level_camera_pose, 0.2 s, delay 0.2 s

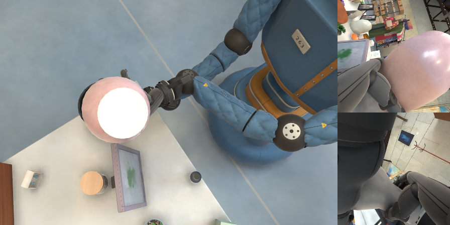R -190 859 248, -75 -25 -61, -47 -44 76, 56, tips 18 8 124, 27 80 125, 6 80 125, -16 80 121. L -148 767 218, -92 -38 11, 22 -25 94, 96, tips 17 37 106, 32 -131 106, 6 -131 107, -20 -131 104. Camera 1127, -1 97 25, 100 1 0
R452715312425475439453456576056t500500500i500500500m500500500r500500500 L463692305408462511522475594096t500500500i500500500m500500500r500500500

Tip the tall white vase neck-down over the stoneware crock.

R455713310429474435456445570041t507546488i499478496m500486497r499495499 L467693301412453506523468592096t500501500i499505503
